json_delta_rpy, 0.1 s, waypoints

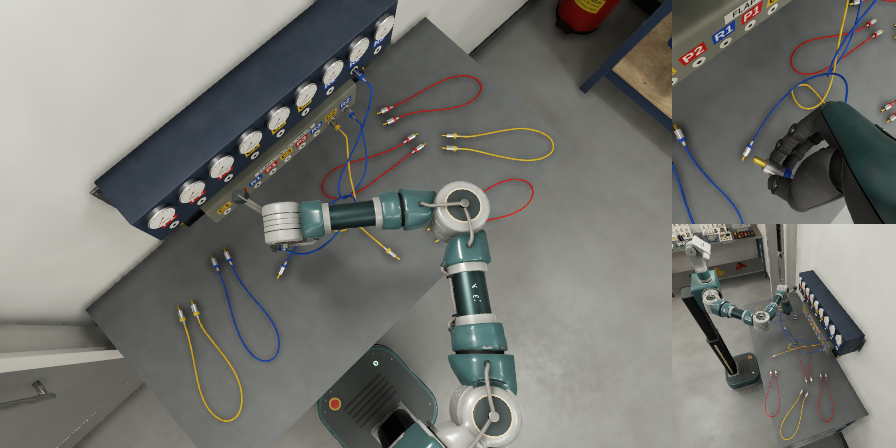R 558 -123 271, -6 52 -85, 25 -82 -52, 10, tips 13 30 124, 22 54 125, 4 54 125, -10 42 56, -22 41 51. Base. Camera 320 -83 1322, 16 -15 -97, -68 -73 0

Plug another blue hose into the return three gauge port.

{"arm": {"position": {"x": -2.3, "y": -5.9, "z": 94.1}, "rotation": {"roll": 9.1, "pitch": 3.2, "yaw": -18.9}, "grip": 0.01, "thumb": {"thumb_x": 1.9, "thumb_y": 28.0, "thumb_z": -10.0}, "index": {"index_x": -1.9, "index_y": -15.2, "index_z": -6.5}, "middle": {"middle_x": 1.0, "middle_y": -12.5, "middle_z": -6.8}, "ring": {"ring_x": -1.0, "ring_y": 1.0, "ring_z": 0.0}, "little": {"little_x": 0.7, "little_y": -0.9, "little_z": 0.7}}, "base": {"forward": 0.0, "left": 0.1, "turn_left": 0.0}}
